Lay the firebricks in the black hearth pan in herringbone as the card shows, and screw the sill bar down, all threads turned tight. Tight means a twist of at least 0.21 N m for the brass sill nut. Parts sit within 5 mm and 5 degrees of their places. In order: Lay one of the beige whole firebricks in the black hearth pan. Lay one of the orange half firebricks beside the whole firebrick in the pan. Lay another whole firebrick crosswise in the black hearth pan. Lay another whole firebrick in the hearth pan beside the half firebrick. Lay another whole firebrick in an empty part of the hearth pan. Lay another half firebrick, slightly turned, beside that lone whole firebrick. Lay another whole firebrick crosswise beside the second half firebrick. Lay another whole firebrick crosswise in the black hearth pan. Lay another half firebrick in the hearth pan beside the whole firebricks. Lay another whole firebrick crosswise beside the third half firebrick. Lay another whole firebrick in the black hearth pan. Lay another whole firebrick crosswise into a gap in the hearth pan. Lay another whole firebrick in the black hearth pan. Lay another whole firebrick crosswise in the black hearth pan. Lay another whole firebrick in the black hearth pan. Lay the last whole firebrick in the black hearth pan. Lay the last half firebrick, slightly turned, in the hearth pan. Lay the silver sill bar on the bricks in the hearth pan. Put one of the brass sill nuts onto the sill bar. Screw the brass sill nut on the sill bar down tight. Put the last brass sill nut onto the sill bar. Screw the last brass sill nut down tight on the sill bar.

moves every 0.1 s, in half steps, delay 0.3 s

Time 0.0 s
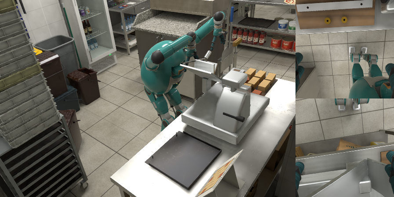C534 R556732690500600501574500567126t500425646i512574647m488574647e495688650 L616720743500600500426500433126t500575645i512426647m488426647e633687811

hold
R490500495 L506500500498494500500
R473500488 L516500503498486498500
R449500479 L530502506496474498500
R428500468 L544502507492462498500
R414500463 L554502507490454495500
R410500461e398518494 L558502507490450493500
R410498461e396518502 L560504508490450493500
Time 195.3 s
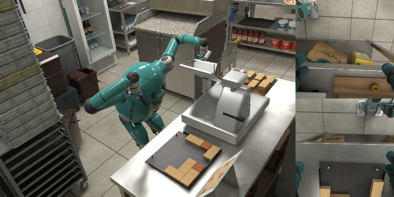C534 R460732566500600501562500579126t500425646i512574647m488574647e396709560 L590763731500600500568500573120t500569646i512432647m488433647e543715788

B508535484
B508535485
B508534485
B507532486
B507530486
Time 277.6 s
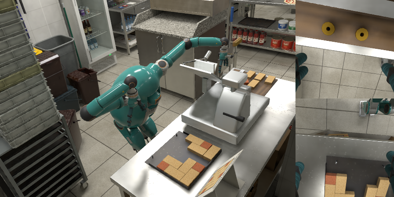C534 R457732554500600500557500582126t500425646i512574647m488574647e393709542 L633772743500600500441500419119t500569646i512433646m488432646e560714757

B506533482
B505532483
B505531483
B505529484
B504527485
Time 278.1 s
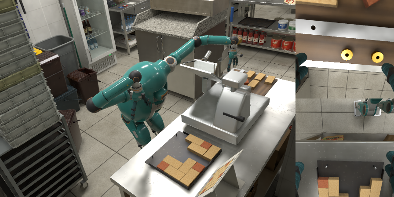C534 R463732567500600501563500578126t500425646i512574647m488574647e398709560 L652772743500600500435500424119t500569646i512433646m488432646e580714762

B504526486
B504524487
B504522488
B503519490
B503517491
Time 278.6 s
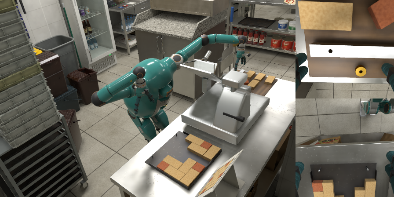C534 R468732578500600500567500574126t500425646i512574647m488574647e402709574 L667772742500600500431500427119t500569646i512433646m488432646e596714766

B502515492
B502513493
B502511494
B501508496
B501505497
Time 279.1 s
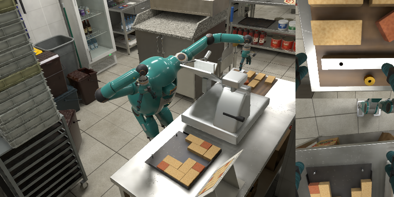C534 R471732584500600500570500572126t500425646i512574647m488574647e406709583 L676772742500600500429500430119t500569646i512433646m488432646e606714768

B501503498
hold
hold
hold
L515504489500496500500
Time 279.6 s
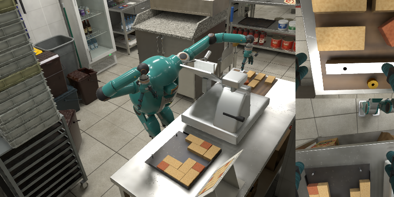C534 R472732585500600501570500571126t500425646i512574647m488574647e407709585 L679772741500600500428500431119t500569646i512433646m488432646e609714768

L531508478500494500500
L540516474502494500500
L537516478502494500500
L523510487
L508502496500498498500
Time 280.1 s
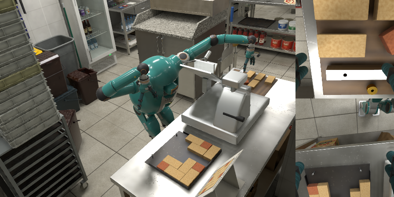C534 R472732585500600501570500571126t500425646i512574647m488574647e407709585 L684774738500600500430500428119t500569646i512433646m488432646e613718761

L500500500
hold
hold
L498516502
L496534506500498500500
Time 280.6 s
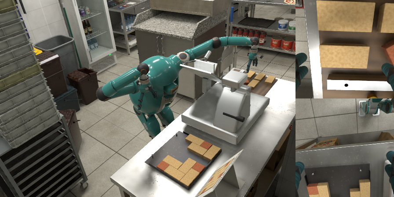C534 R472732585500600501570500571126t500425646i512574647m488574647e407709585 L687775736500600500432500427119t500569646i512433646m488432646e615719758

L496548508500496500500
L496554508
L498550504
L500538502
L500522500
